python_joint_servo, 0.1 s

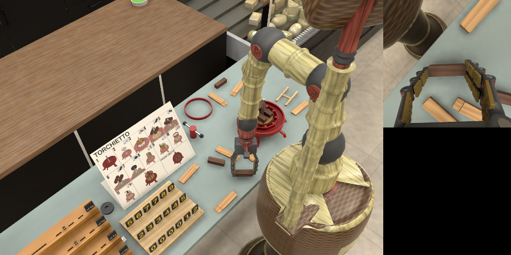R joints 4 11 68 98 34 14 4, 326 19 37, -15 14 -98, 66 75 1, 79. Torso joints 419. Base. Camera -259 725 1415, 52 -39 -76, -65 -76 -5
arm.servo_j([0.065, 0.197, 1.181, 1.713, 0.586, 0.247, 0.074])
arm.gripper.move(0.079)
torso.move(0.419)
base.move(0.000, 0.000, 0.000)

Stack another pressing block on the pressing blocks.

arm.servo_j([0.146, 0.225, 1.048, 1.781, 0.387, 0.287, 0.111])
arm.gripper.move(0.069)
